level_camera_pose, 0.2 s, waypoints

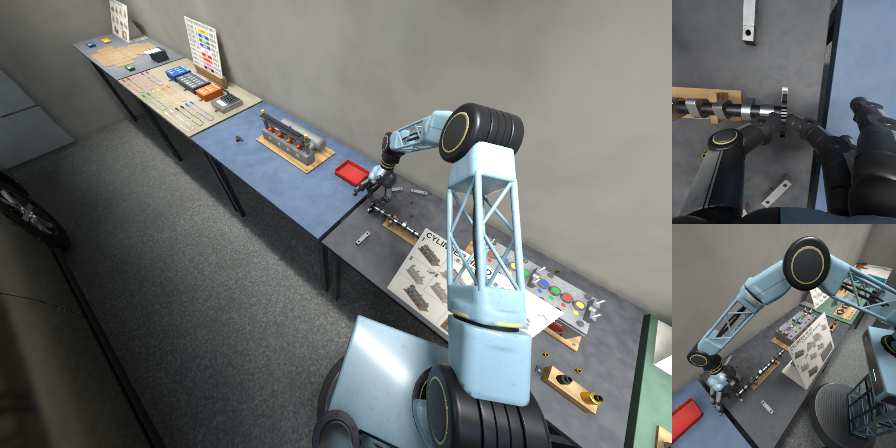R 182 853 734, -17 97 -19, -75 0 66, 1, tips 0 -14 175, 30 95 176, 0 10 177, -30 95 176. Base. Camera 938, 0 82 57, 100 0 0
R546713433483597481425500566001t500500500i500500500m500500500r500500500 B500500500

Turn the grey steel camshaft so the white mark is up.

R546714435473591469425500566000t500512495m500482491
